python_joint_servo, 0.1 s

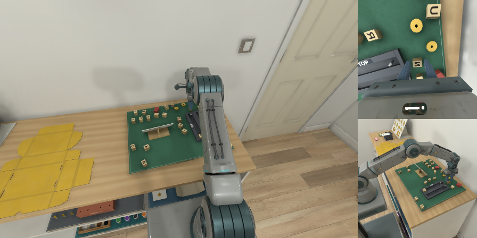R joints 8 61 0 57 0 61 -91, 732 -93 49, 0 0 -100, 99 -13 0, 36. Torso joints 507. Base. Camera 2 134 719, 68 -14 -72, -20 -98 0
arm.servo_j([0.137, 1.071, 0.000, 0.996, -0.002, 1.072, -1.580])
arm.gripper.move(0.036)
torso.move(0.507)
base.move(0.000, 0.000, 0.000)

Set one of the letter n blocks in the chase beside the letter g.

arm.servo_j([0.138, 1.083, 0.001, 0.997, -0.002, 1.059, -1.580])
